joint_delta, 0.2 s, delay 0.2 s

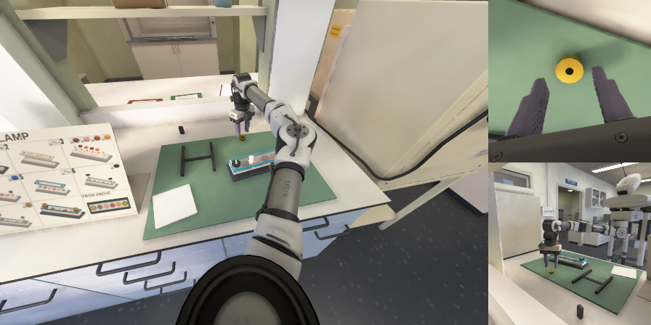R joints 23 98 -91 54 -83 95 -16, 906 42 61, -1 -1 -100, 73 -69 0, 46. Torso joints 625. Base. Head 3 46. Camera 251 4 518, 70 3 -71, 5 -100 0

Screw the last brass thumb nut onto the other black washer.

R504489495508495487506500 B500500500 E501500
